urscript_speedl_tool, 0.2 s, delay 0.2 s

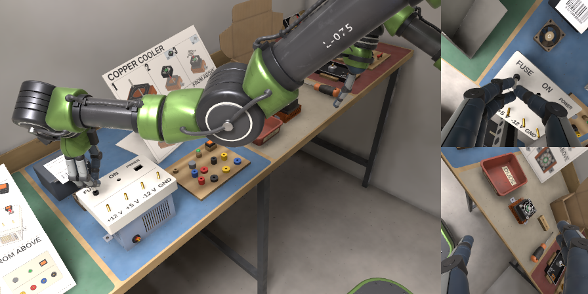R 282 518 923, -44 81 39, -21 -51 83, 126, tips 0 -75 146, 12 74 147, -12 74 147. L -327 540 576, -1 100 -7, 17 7 98, 0, tips 0 7 145, 12 -8 147, -12 -4 145. Base. Camera 703, -4 63 78, 100 7 0

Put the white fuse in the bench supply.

speedl(in_tool([0.000, 0.000, 0.000, 0.00, 0.00, 0.00]), a=5) # right
rq_move(0) # right
set_thumb([0.000, 0.000, 0.000]) # right
set_index([0.000, 0.000, 0.000]) # right
set_middle([0.000, 0.000, 0.000]) # right
speedl(in_tool([-0.001, 0.003, 0.007, 0.06, 0.04, 0.00]), a=5) # left
rq_move(255) # left
set_thumb([0.000, 0.000, 0.000]) # left
set_index([0.000, 0.000, 0.000]) # left
set_middle([0.000, 0.000, 0.000]) # left
set_base([0.000, 0.000, 0.00])
